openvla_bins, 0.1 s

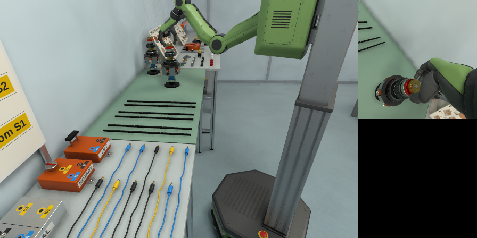R -56 -438 1220, 14 69 71, -99 11 10, 43, tips 15 18 125, 24 76 126, 6 76 125, -10 40 66. Base. Camera 1303, -4 -86 -51

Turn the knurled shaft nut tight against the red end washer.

128 130 129 130 127 127 92 127 119 129 129 132 129 128 133 129 128 128 130 128 128 128
